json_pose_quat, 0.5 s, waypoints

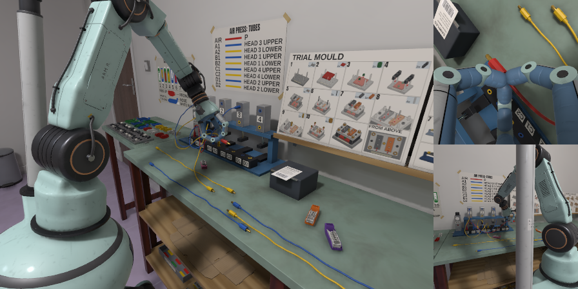R 429 22 159, 13 -53 -84, -17 82 -55, 1, tips 0 -7 130, 8 3 132, -9 3 132. Base. Camera -111 -610 438, 60 73 -34, 77 -64 -2
{"arm": {"position": [0.429, 0.022, 0.159], "rotation": [0.040, -0.100, 0.953, -0.282], "gripper": 0.001, "thumb": [0.000, -0.007, 0.130], "index": [0.008, 0.003, 0.132], "middle": [-0.009, 0.003, 0.132]}, "base": [0.000, 0.000, 0.000]}

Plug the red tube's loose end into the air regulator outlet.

{"arm": {"position": [0.375, 0.133, 0.218], "rotation": [0.086, -0.241, 0.928, -0.272], "gripper": 0.000, "thumb": [0.000, -0.001, 0.126], "index": [-0.004, -0.003, 0.123], "middle": [0.004, -0.003, 0.123]}}
